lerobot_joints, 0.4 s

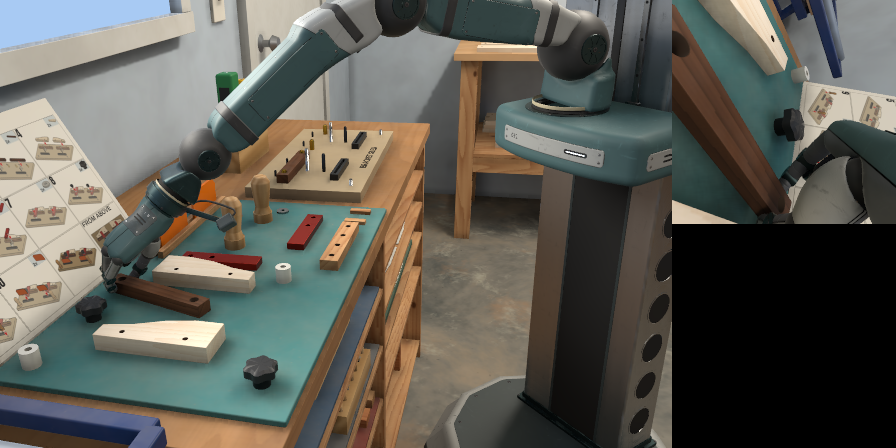R joints 12 68 60 4 -43, 830 -168 826, 19 -46 -87, 93 36 1, 12, tips 15 27 124, 15 63 125, 7 45 63. Torso joints 636. Base. Camera 989 762 1284, -46 -80 -39, -86 51 -3
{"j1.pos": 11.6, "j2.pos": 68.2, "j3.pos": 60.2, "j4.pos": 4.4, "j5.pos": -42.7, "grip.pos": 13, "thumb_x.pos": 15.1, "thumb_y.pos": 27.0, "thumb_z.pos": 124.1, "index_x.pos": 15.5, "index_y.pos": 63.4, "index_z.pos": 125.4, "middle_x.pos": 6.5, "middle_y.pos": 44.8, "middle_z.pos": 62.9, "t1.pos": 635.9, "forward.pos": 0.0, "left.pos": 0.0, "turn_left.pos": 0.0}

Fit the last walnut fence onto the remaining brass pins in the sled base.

{"j1.pos": 13.2, "j2.pos": 70.4, "j3.pos": 53.2, "j4.pos": 13.9, "j5.pos": -29.2, "grip.pos": 0, "thumb_x.pos": 16.1, "thumb_y.pos": 36.6, "thumb_z.pos": 121.8, "index_x.pos": 16.4, "index_y.pos": 54.8, "index_z.pos": 122.8, "middle_x.pos": 6.5, "middle_y.pos": 44.2, "middle_z.pos": 63.3, "t1.pos": 635.9, "forward.pos": 0.1, "left.pos": 0.0, "turn_left.pos": 0.0}
